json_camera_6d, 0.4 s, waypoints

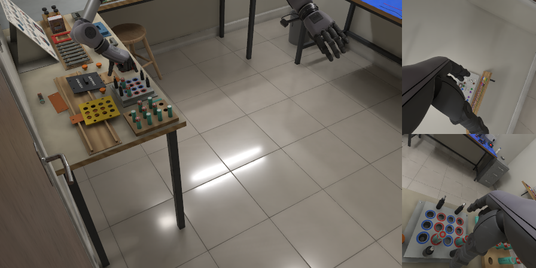R -325 -258 1531, 2 72 69, 99 -11 9, 67, tips 15 -10 124, 25 101 126, 5 43 74, -11 40 66, -27 37 59. L 417 -264 1198, 54 79 28, 4 -35 93, 96, tips 15 12 123, 26 -105 124, 5 -106 125, -16 -106 122, -40 -102 103. Base. Camera 1778, -2 -73 -69
{"right": {"position": [-0.325, -0.258, 1.531], "rotation": [-0.147, -0.680, 0.719, 0.989, -0.115, 0.094], "gripper": 0.067, "thumb": [0.015, -0.010, 0.124], "index": [0.025, 0.101, 0.126], "middle": [0.005, 0.043, 0.074], "ring": [-0.011, 0.040, 0.066], "little": [-0.027, 0.037, 0.059]}, "left": {"position": [0.417, -0.264, 1.198], "rotation": [-0.840, 0.496, 0.222, 0.038, -0.353, 0.935], "gripper": 0.096, "thumb": [0.015, 0.012, 0.123], "index": [0.026, -0.105, 0.124], "middle": [0.005, -0.106, 0.125], "ring": [-0.016, -0.106, 0.122], "little": [-0.040, -0.102, 0.103]}, "base": [0.000, 0.000, 0.000]}

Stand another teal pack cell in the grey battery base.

{"right": {"position": [-0.273, -0.239, 1.511], "rotation": [-0.220, -0.664, 0.714, 0.975, -0.169, 0.143], "gripper": 0.053, "thumb": [0.015, 0.000, 0.126], "index": [0.025, 0.090, 0.127], "middle": [0.005, 0.043, 0.074], "ring": [-0.011, 0.040, 0.065], "little": [-0.027, 0.037, 0.058]}, "left": {"position": [0.417, -0.264, 1.198], "rotation": [-0.840, 0.496, 0.222, 0.038, -0.353, 0.935], "gripper": 0.096, "thumb": [0.015, 0.012, 0.123], "index": [0.026, -0.105, 0.124], "middle": [0.005, -0.106, 0.125], "ring": [-0.016, -0.106, 0.122], "little": [-0.040, -0.102, 0.103]}, "base": [0.000, 0.000, 0.000]}
